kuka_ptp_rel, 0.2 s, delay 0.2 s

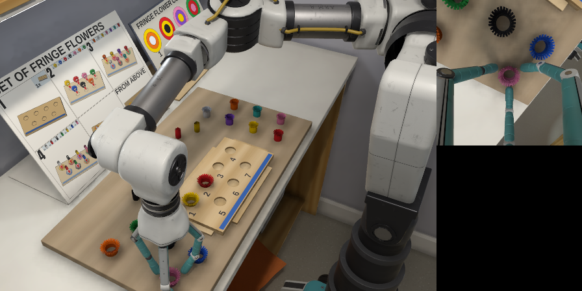R joints 96 -24 -100 72 -85 80 93, 316 328 36, 0 0 -100, -100 -4 0, 44, tips 0 -29 199, 25 14 199, -25 15 199. Torso joints 311. Base. Camera 9 676 756, 38 -65 -66, -86 -51 0

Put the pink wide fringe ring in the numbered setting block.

GRIP(37.5)
SET_thumb({thumb_x 0.0, thumb_y 4.0, thumb_z 0.0})
SET_index({index_x -3.3, index_y -2.2, index_z 0.1})
SET_middle({middle_x 2.8, middle_y -1.5, middle_z 0.2})
